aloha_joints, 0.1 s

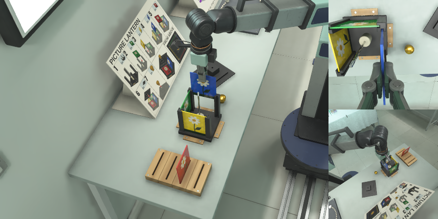R joints 44 104 116 116 0 -104 46, 533 -465 206, 0 0 -100, -100 0 0, 2. Torso joints 634. Camera 1430 -112 1186, -56 -33 -76, -39 92 -11
[0.767, 1.820, 0.116, 0.116, 0.003, -1.821, 0.801, 0.02, 0.634]

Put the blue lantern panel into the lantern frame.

[0.767, 1.760, 0.111, 0.111, 0.003, -1.760, 0.801, 0.00, 0.634]
